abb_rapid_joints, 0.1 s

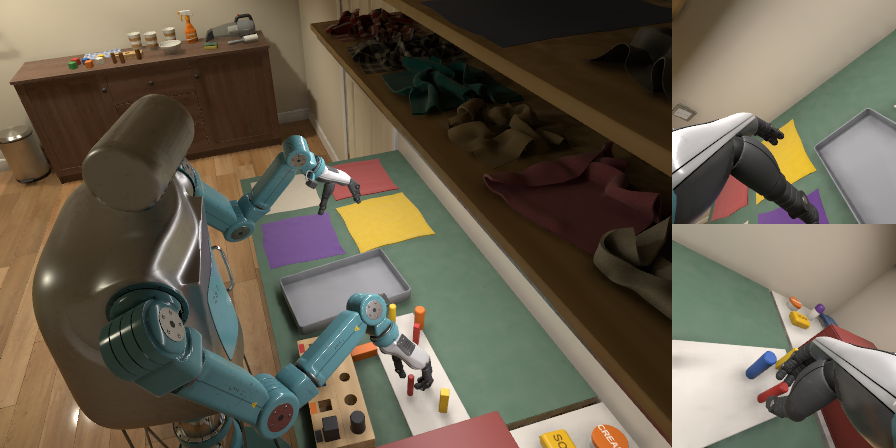R joints 29 -2 -33 83 -24 -93 71, 516 -124 70, 0 0 -100, 74 -67 0, 26, tips 15 26 124, 21 67 125, 4 67 125. L joints 23 26 8 123 19 -106 18, 460 360 243, 0 -1 -100, -97 -26 0, 96, tips 15 12 123, 21 -106 124, 4 -106 125. Torso joints 368. Base. Camera 265 -756 1033, 13 79 -60, 98 -20 -6
T_ROB_R: MoveAbsJ [29.1,-1.7,-33.0,83.2,-23.6,-93.4,70.6], vmax, fine, tool0;
T_ROB_R: g_MoveTo 25.6;
T_ROB_R: Set_thumb [15.4,26.3,124.0];
T_ROB_R: Set_index [21.0,67.3,125.0];
T_ROB_R: Set_middle [4.2,66.7,124.9];
T_ROB_L: MoveAbsJ [22.7,25.5,7.6,123.2,18.5,-105.9,18.1], vmax, fine, tool0;
T_ROB_L: g_MoveTo 96.0;
T_ROB_L: Set_thumb [15.2,12.0,123.1];
T_ROB_L: Set_index [21.2,-105.7,124.2];
T_ROB_L: Set_middle [4.1,-106.2,125.3];
Set_torso [367.6];
Set_base [0.0,0.0,0.0];

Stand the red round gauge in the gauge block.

T_ROB_R: g_MoveTo 19.3;
T_ROB_R: Set_thumb [15.4,28.4,124.0];
T_ROB_R: Set_index [21.0,64.3,125.0];
T_ROB_R: Set_middle [4.2,62.6,124.9];
